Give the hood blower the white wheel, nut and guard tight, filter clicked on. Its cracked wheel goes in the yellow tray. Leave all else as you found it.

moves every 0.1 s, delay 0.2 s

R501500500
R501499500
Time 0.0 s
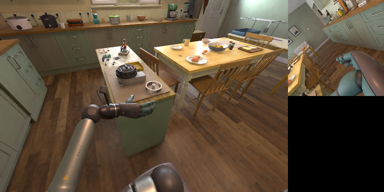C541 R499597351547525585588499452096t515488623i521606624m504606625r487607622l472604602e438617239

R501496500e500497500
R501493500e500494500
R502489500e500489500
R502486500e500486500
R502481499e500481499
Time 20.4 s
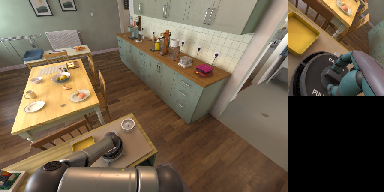C541 R436710353500600500447500585034t515522624i524571625m506571625r490540566l479539559e435600270

Rt500505500i500496500m500496500
Rt500505500i500496500m500496500
Rt500506500i500495500m500495500
Rt500507499i500495500m500495500
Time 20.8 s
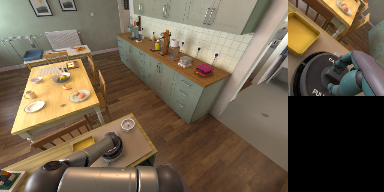C541 R436710353500600500447500585026t515525625i524566625m506565625r490540566l479539559e435600270

Rt500507499i500495500m501500500
Rt500507500i500501500m500501500
Rt500505500
Rt500505500
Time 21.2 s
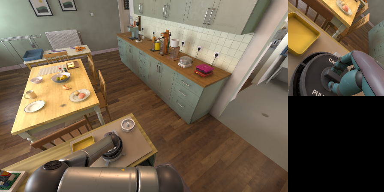C541 R436710354500600500447500585017t515530625i524562626m506562626r490540566l479539559e435600270

Rt500506500
Rt500506500
Rt500507499
Rt501512496i499495499m500495498
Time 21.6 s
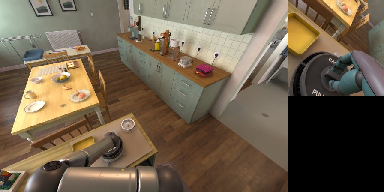C541 R436710353500600500447500585015t515533625i524564626m506563626r490540566l479539559e435600270

Rt503529487i498486495m499486494r500500498l500500498
R501497500t506543475i496478491m499478489r500500497
R501478500t507546470i496476489m499477487l501500497e506481496
R501460500r500500497
R502461500t507545471i497476489r500500497l501501497
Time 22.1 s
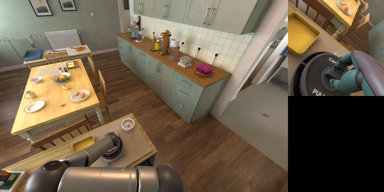C541 R437710353500600500447500585010t515537624i523562625m506562625r490540564l479539558e435600270

Rt507544472m499476487
R501493500r500500497l500500498
Rl500500498
hold
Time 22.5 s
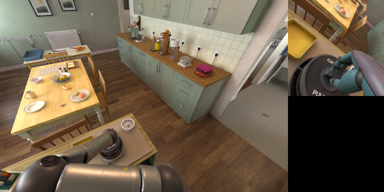C541 R436699353500600500447500585009t514538624i526561625m507562625r490540561l479540555e438588269

Rt510545471i493478490r500501497l500501498
hold
R502499499
Ri502476489r500501499l500501499
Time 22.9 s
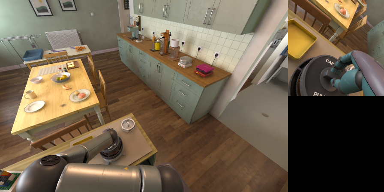C541 R436699353500600500447500585009t512538624i520562625m507562625r490541558l479540552e439588269

hold
R501499499
Ri502475489r499501499
hold
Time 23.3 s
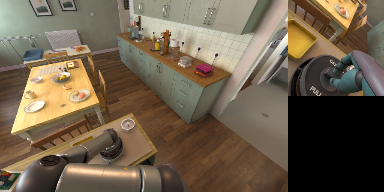C541 R437699353500600500447500585009t515538624i518562625m506561625r490542556l478541551e439588269

hold
R507492503t505545471i497477490
R514486507
R530486516e503493518
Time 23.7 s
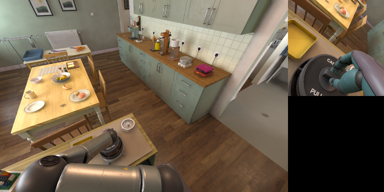C541 R436699353500600500447500585009t516537624i525561625m508561625r490542556l478542551e439588269

R544492524t509545471i491483492m496474485r500501500e499504529
R556497531t513545471i491486494e497513541
R562499535e499516551
R564499536t516544472i496482492m497472484e503517558
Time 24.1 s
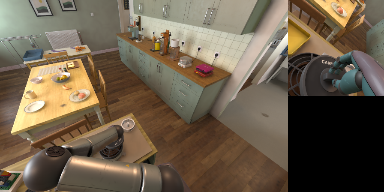C541 R447695359500600500447500585007t508538623i526558624m508564626r490543556l478542551e440586274

R564502535e508519562
R558511531t515544472i495480491e509524559
R548522526e510531554
R532535517i495478490m499474485e506538541
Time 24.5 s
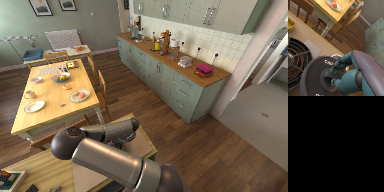C541 R469696372500600500447500585009t511538624i526560625m506563626r490543556l478542551e440592294

R518545509i498475488m500477486e503542529
R508550503i500473488m500481489e501544519
R503552500t501544472i501471487m500484490e500543513
R502551499e501543510
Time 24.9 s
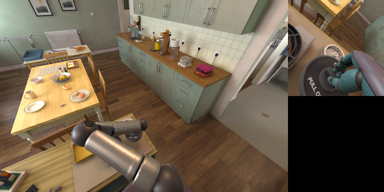C541 R480709378500600500447500585008t522538624i520565626m505557623r490543556l478542551e443605310

R501550499
R501542499t499544472m499483490
R501533500e503528504
R501523500t498544472
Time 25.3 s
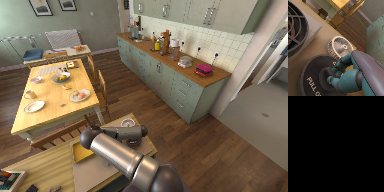C541 R480727378500600500447500585008t522538624i520564626m506557624r490543556l478542551e443620314

R501516499
R501509499t499544472m501484491
Rt503545471i500474489m501483490
hold
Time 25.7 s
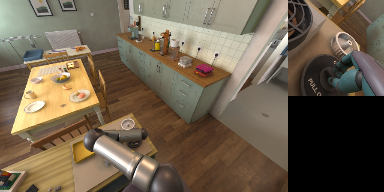C541 R480734378499600501448499585008t520538624i520564625m504557623r490543556l478542551e444627316

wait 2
R499507497t499536481i499481493m497486493
R499505497t499513495i500493498m498495498
R499502497t500499500i500501500m500501500
R499499497t500497500i499503500m501503500
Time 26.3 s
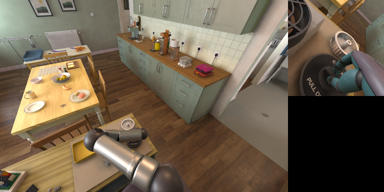C541 R480734379500600501448499585008t524538624i522563625m509558624r490543556l478542551e444628316

R500487498t500495500i499504500m502506500
R500473499500502500500t495480500i500517500m501518501r500498503l500500503e495478494
R500459500500510500500t493478500i501517500m500518501r500499503l500499503e493464487
R500453498500520500500t493485500i501509500m499512501r500498507l501498506
